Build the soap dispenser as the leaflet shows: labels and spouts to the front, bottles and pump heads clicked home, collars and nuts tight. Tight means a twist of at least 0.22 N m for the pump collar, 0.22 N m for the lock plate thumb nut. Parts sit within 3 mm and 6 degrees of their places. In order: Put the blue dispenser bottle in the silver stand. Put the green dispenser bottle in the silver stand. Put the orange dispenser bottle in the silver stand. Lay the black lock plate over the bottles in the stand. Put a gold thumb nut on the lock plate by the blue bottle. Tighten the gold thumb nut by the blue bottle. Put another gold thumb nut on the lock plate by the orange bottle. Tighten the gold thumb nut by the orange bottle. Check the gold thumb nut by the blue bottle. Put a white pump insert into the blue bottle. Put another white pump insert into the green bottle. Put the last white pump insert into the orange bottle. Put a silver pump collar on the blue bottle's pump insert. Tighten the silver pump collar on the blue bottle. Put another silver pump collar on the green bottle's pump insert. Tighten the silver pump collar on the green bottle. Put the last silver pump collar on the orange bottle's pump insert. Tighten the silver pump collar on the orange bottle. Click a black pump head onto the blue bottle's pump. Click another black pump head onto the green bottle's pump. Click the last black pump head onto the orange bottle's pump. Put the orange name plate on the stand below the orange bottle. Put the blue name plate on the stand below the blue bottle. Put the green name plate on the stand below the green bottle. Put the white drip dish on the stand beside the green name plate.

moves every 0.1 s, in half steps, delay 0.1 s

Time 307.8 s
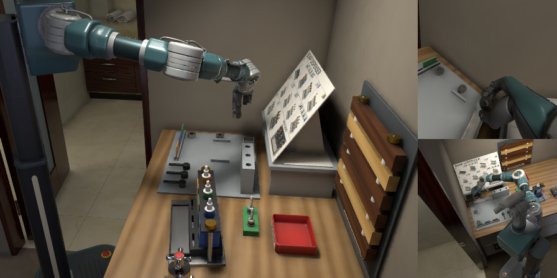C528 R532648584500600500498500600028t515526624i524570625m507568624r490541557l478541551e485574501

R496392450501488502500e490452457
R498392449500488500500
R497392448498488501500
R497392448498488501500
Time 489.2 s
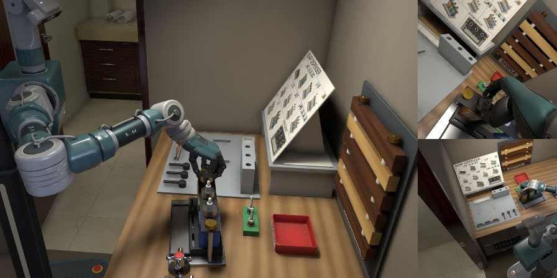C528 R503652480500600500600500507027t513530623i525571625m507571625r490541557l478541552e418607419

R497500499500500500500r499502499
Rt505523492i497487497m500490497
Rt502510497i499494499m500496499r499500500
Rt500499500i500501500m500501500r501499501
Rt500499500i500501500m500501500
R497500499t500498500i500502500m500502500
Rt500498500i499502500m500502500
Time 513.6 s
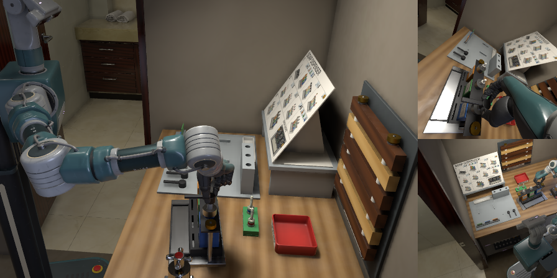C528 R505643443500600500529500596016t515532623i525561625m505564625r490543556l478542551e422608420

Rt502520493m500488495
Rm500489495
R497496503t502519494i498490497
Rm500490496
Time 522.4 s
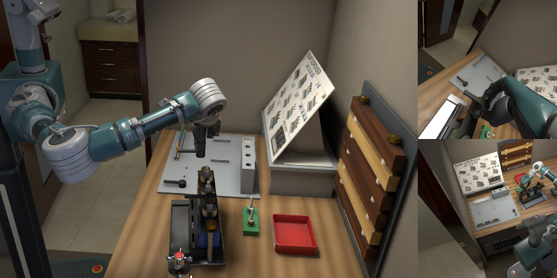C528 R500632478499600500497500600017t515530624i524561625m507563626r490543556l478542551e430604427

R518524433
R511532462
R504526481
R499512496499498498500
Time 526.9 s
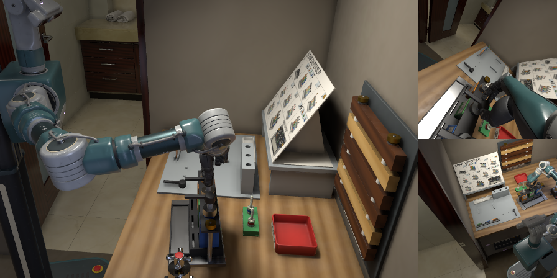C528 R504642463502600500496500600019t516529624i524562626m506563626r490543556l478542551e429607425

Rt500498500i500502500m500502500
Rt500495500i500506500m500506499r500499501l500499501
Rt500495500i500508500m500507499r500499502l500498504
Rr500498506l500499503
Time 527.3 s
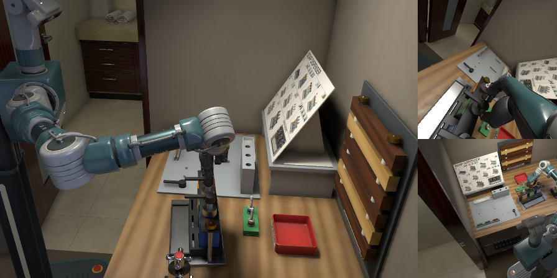C528 R504641462502600500496500600027t515525624i524566625m506568625r490543556l478541552e429607425

Rm500502500r500499504l501499505
Rr500497504l501499504
Rr500499505l501499504
R497496503l500500502
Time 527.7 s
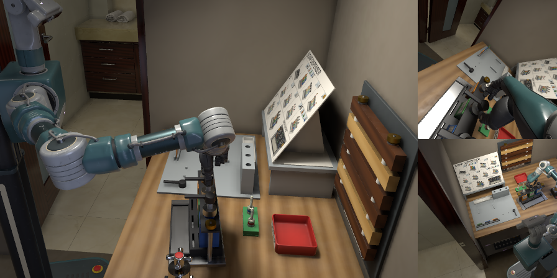C528 R504642462502600500496500600034t515522624i524571625m506572625r490541561l479539557e429607425

R496480506r500501503l500500502
R493462511t500498500i500502500m500502500
R485458529500502500500
R479466551500504500500e495488498
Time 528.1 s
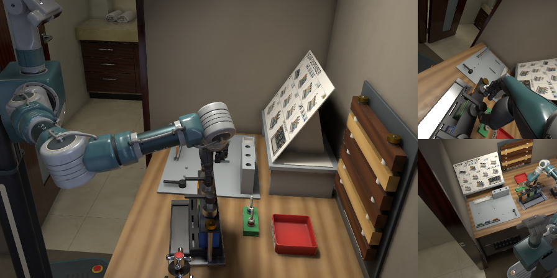C528 R504637464502600500496500600036t515521624i524572625m506572625r490540566l478539560e429606425

R469484571498504501500e494494496
R464502586499506503500e494500496
R463528595501506502500e494506496
R461550596500506500500
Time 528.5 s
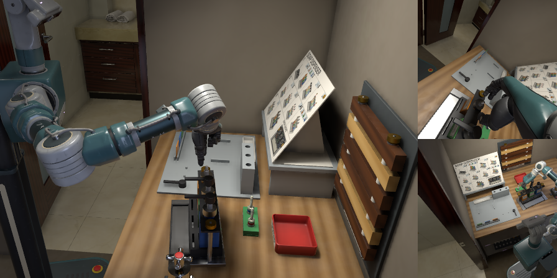C528 R498634477501600499499501600038t515520624i524573625m506573625r490540566l478539560e428605425

R462568591500506500500
R464576586503504501500
R470586578503504501500
R471592571500504500500
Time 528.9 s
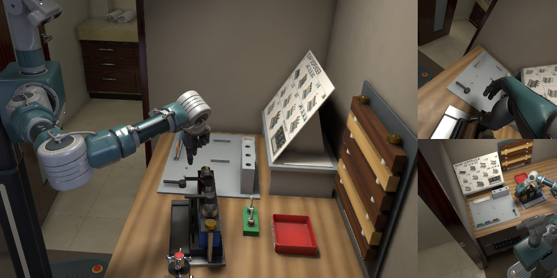C528 R490650499500600499504501600038t515520624i524573625m506573625r490540566l478539560e429609425

R473594564500504500500e514520510
R474588557e516518513
R480568544500502500500e516518513
R486546531500502500500e512514510
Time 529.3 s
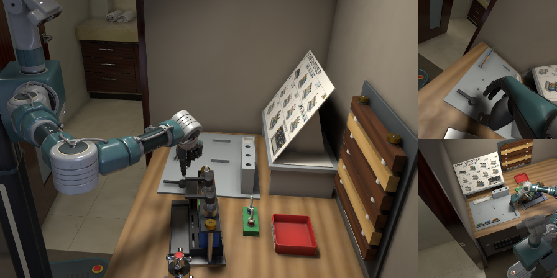C528 R485670512499600499506501600038t515520624i524573625m506573625r490540566l478539560e433613428

R491522516
hold
hold
hold
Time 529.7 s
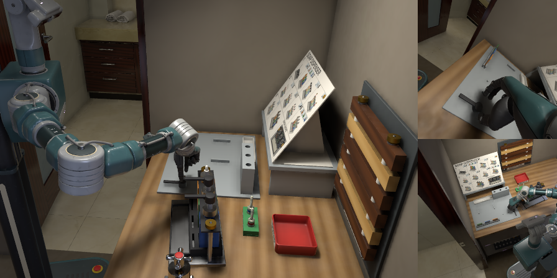C528 R483674515499600499507501600038t515520624i524573625m506573625r490540566l478539560e433614428

R498518501
R498536501t500503500i500497500m500497500
R498542501502500499500t500508500i500491500m500492500
R499534503t500512500i500488500m500488500
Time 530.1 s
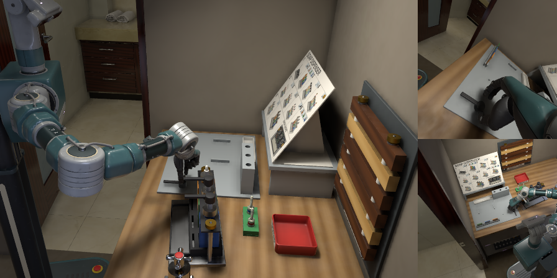C528 R483678515499600499507501600037t515521624i524573625m506573625r490540566l478539560e433615429

R496518501t500505499i499498499m500498499l500500499
R496504501t500499500i500498500m500499500l501500500
Rt500502499i499497499m500498499
Rt501510498i499492499m500493499r500500498l500500498
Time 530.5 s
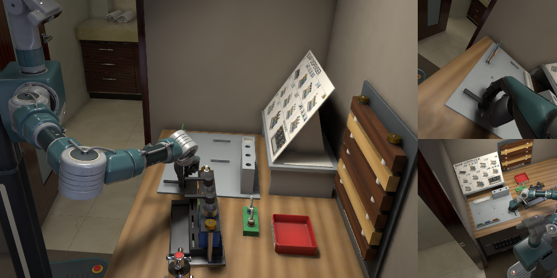C528 R483683515499600500507500600023t515528624i524565625m506566625r490540566l479539559e433617429

Rt502518495i499490497m500490497r500500497l500500497
Rt502519494i499490497m500491497
Ri499490497r500500497l501501497
Rr500500497
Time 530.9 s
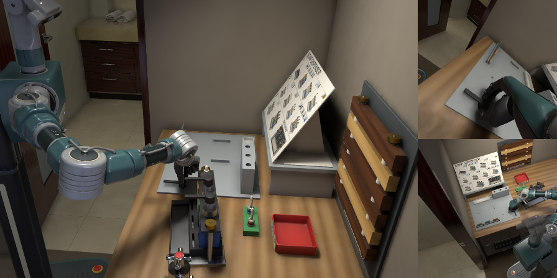C528 R483683515499600500507500600017t515530624i524563625m506562625r490540563l479539557e433617429

Rl501501498
R499492503r500500497l500500498
R499484503
R496480501r500501497l500500498
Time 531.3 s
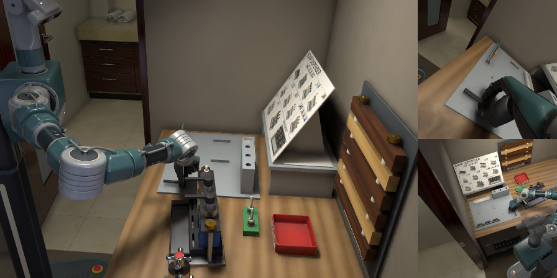C528 R483682515500600500507500600017t515530624i524563625m506562625r490540560l479540554e433617429

R497478499
R500468496
R505454492r499501499l500501499
R511432479498498501500e493476492
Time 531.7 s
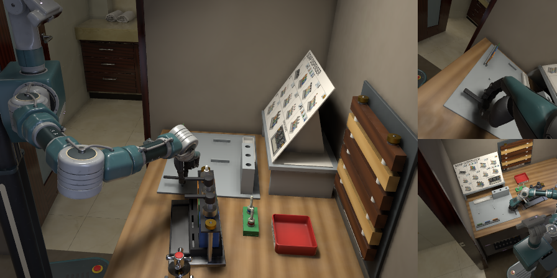C528 R484677514500600500507500600017t515530624i524563625m506562625r491541557l479540552e433616428

R518412468498496501500e492470495
R523400459500494500500r500501499l500501499e491474493
R525398454500494500500e492476495
R530400448500494500500e501476502
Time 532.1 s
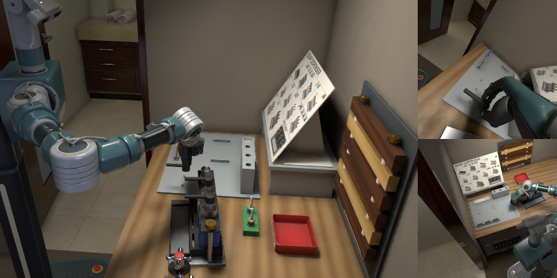C528 R489657506500600500504500600017t515530624i524563625m506562625r490542556l478542551e431609426

R532404443498494501500e504478505
R536418437498492501500e507478508
R539434434500492500500
R538464436500492500500
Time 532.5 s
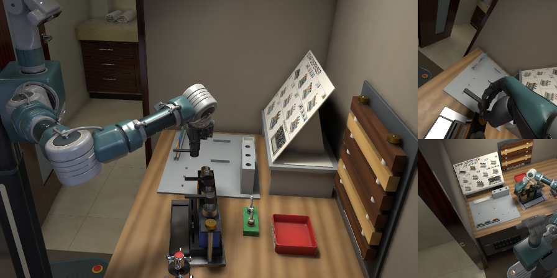C528 R497638493499600500499500600017t515530624i524563625m506562625r490542556l478542551e432604428

R532494443498494501500
R521518460498496501500
R511528479
R503520492
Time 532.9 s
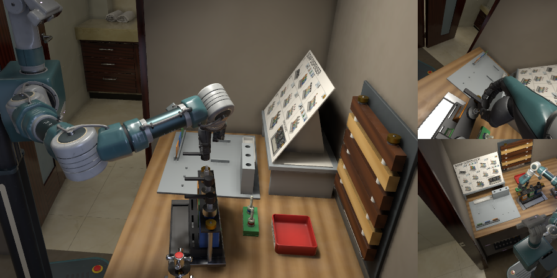C528 R503637482499600500495500600017t515530624i524563625m506562625r490542556l478542551e434605429

hold
hold
hold
hold
R496504501499496496500
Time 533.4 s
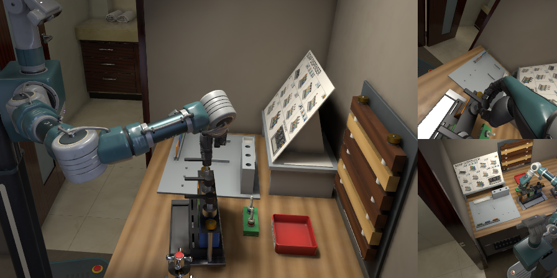C528 R504639481499600499495500600017t515530624i524563625m506562625r490542556l478542551e434606429

R494508502497492493500
R495508504
R497506503
R499508503
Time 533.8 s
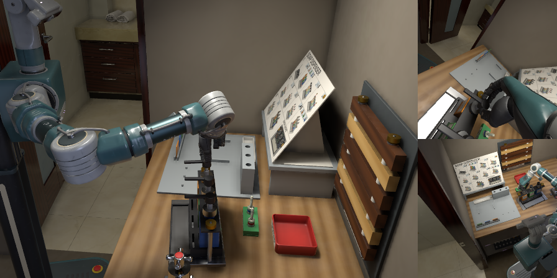C528 R503641481502600498491502600017t515530624i524563625m506562625r490542556l478542551e433606429

R498508501
R498506501
hold
hold
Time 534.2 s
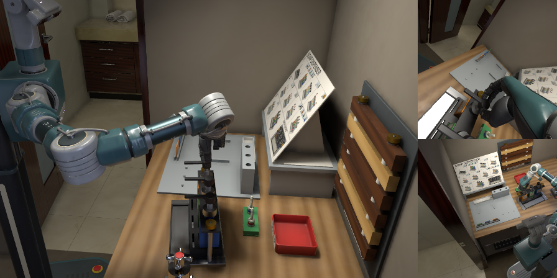C528 R503642481502600499491502600017t515530624i524563625m506562625r490542556l478542551e433606429

R498504501500500500500t503527490i497484495m499486494
Rt505535484i496480492m499482491
Rt505536483
R498506501i496480492
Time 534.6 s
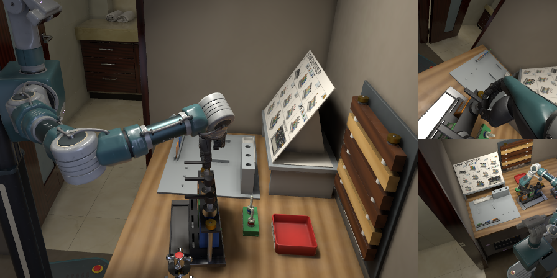C528 R503642481502600499491501600016t516531624i524562625m507562625r490542556l478542551e433607429

R498510501t504535484i497480492
R498514501t504533486i498481493m498484493
R498518501t503531487i498482493m498485493
R498522501t503528489i497484494m499487494
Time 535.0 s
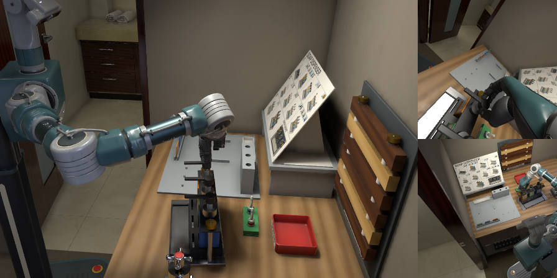C528 R503642481503600499491501600016t516531624i525562625m506561624r490542556l478542551e433607429

R498524501t502526491i497486495m500489495
R498528501t502524492m501490496
Ri498487496
hold
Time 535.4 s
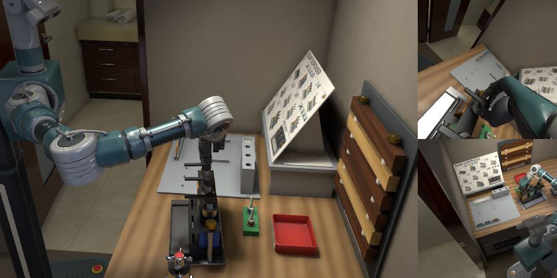C528 R503644481503600499491501600017t516530624i524562625m506561624r490542556l478542551e433607429

Rt502526491
Rt502528490i497486496m499489496
R497518499
R498506501t502525491i497487496m499490496
R498494501t502524492i498488496
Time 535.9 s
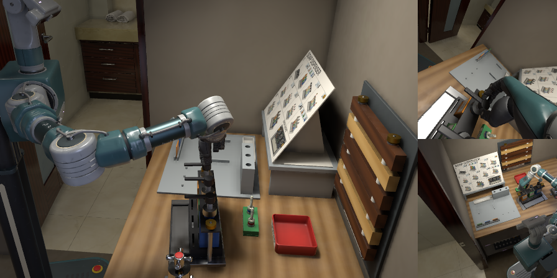C528 R503643481503600499491501600017t516530624i524562626m506561624r490542556l478542551e433607428

R498494501t502522492m500491496e497494499
Rt501521493i498488496e497494499
hold
Ri498489496
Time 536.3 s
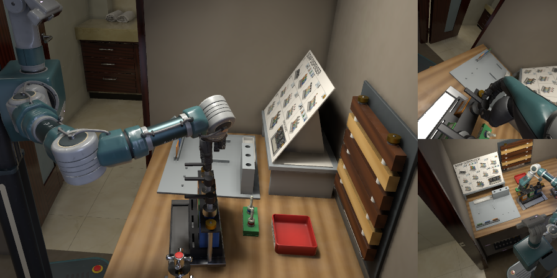C528 R504643481502600499491501600017t516530624i524562626m506561625r490542556l478542551e433606429

Rt502520493
hold
Rt501510497i499495498m500496498
Rt499500500i499500500m500499500
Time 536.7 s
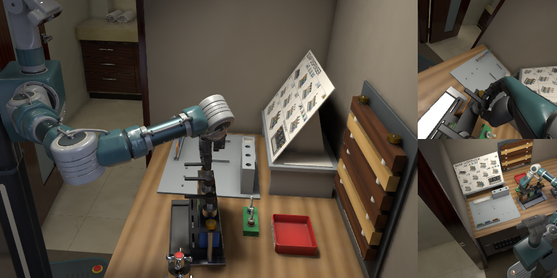C528 R503643481502600499491501600017t516530624i524562626m506561625r490542556l478542551e433606428

R498494501t500499500i500501500m500501500
Rt500498500i500501500m500501500
Rt500498500i500501500m500502500
Rt500497500i500502500m500502500
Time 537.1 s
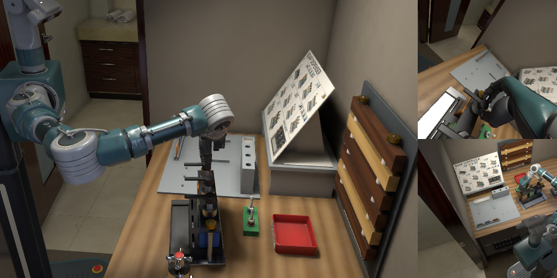C528 R503642481502600499491501600022t515527624i524565626m506564625r490542556l478542551e433606429

Rt500494500i500508500m500507500r500500503l500499503
Rt500495500r500499504
Rt500497500i500505499m500505500r500497504l501498506
Ri500501499r500498505l500499503
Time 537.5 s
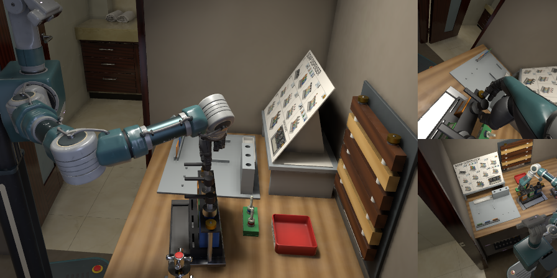C528 R503642481502600499491502600034t515522624i524572626m506570625r490542559l478541554e433606429

Rr500499505l500500503
Rr500500504l500500502
R497492503
R496478501r500500502
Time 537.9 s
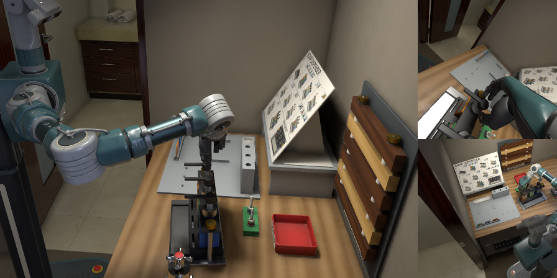C528 R503642481502600499491502600035t515522624i524572625m506571625r490540565l478540558e433606429

R496466501l500500501
R498464501
R499472503
R497486503l501499501
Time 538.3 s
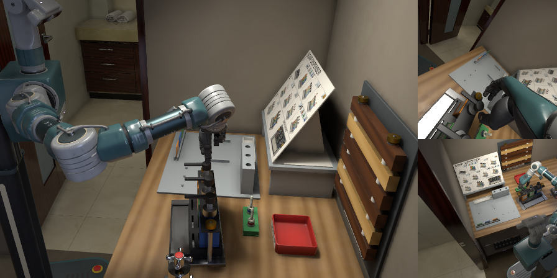C528 R504636481502600499491502600035t515522624i524572625m506571625r490540566l478540559e434605429

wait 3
Rt500499500i500501501
Rt499492502i498510503m500491494
Rt500480502i496522502m499478478
Rt500472499i494528498m500474459
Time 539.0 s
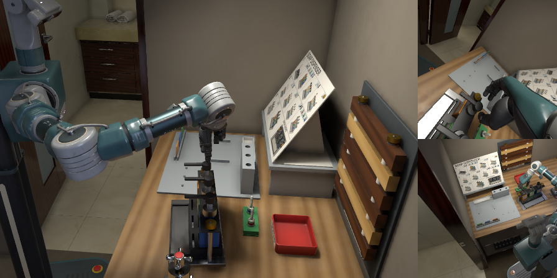C528 R503635481502600499491502600037t515520625i524575626m506569624r490540566l479539560e434604429

Rt501475497i494523496m501483461
Rt500484497i495513497
Rm500500489
Rm500500495
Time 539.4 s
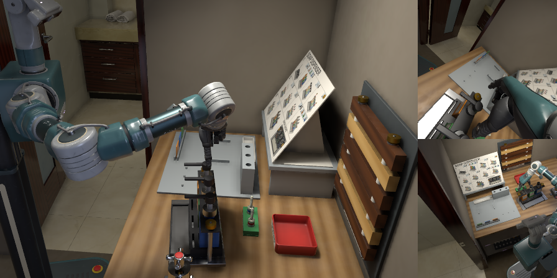C528 R503635481502600499491502600070t515489623i516605624m506543579r490540566l479539560e434604429

hold
Rm500500498
hold
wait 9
R488492526502502493500t500502501i499494502
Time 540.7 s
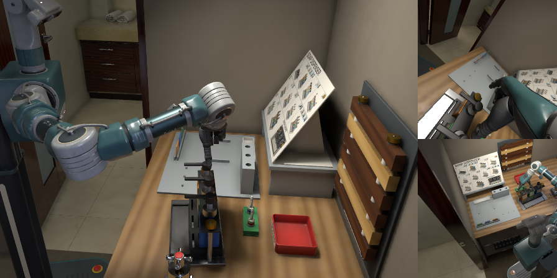C528 R503635481502600499491502600072t515488623i516606624m506543574r490540566l479539560e434604429

R477486553501502487500t500507502i499486502
R467486581500504478500t500512501i499483501e482496486
R461494600501506474500t500513501i500488500e482492487
R456512611502506471500i500491500
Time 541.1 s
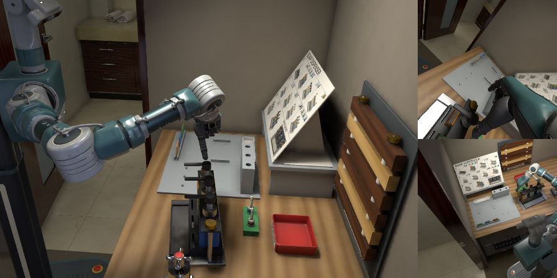C528 R500633491512599499493502600059t515494625i515592626m506543574r490540566l479539560e432604428

R454528611502506471500
R456540611502504471500t500504499
R458546610503504473500t500498500i500499500
R459548605503506473500t500504500i501494499m500500499r500500499l500500499e525500521
